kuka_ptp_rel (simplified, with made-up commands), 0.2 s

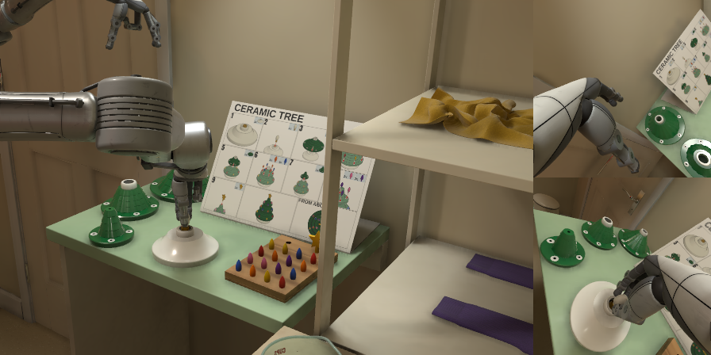R joints 80 60 -95 110 82 -30 7, 637 -134 87, -2 -1 -100, 46 89 -2, 14, tips 16 36 134, 26 65 136, 7 67 135, -11 47 60. L joints 76 58 -41 106 66 -97 56, 697 240 409, 0 0 -100, -100 0 0, 104, tips 9 10 133, 26 -112 135, 6 -113 135, -11 -44 72. Torso joints 818. Base. Camera 86 -1229 655, 54 76 -36, 82 -57 2

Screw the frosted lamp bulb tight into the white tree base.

R: PTP_REL {A1 -7.02, A2 0.19, A3 5.86, A4 3.84, A5 -22.49, A6 -8.36, A7 28.93}
R: GRIP(0.1)
L: PTP_REL {A1 -0.16, A2 0.17, A3 0.09, A4 0.21, A5 0.03, A6 0.07, A7 0.05}
